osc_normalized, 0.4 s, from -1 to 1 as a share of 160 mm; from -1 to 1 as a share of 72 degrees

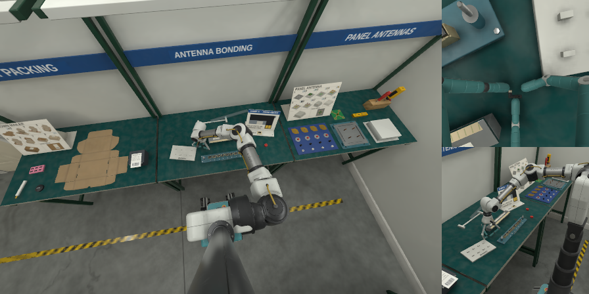R 589 61 -20, -6 4 -100, 82 57 -3, 23, tips 0 -18 168, 16 9 168, -15 9 167. Base. Camera 40 -13 1160, 41 -6 -91, -16 -99 0

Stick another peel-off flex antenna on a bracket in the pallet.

[0.002, -0.001, -0.017, 0.000, 0.000, 0.000, 0.71, 0.000, 0.000, 0.000, 0.000, 0.000, 0.000, -0.007, -0.001, 0.004, 0.000, 0.000, 0.000]
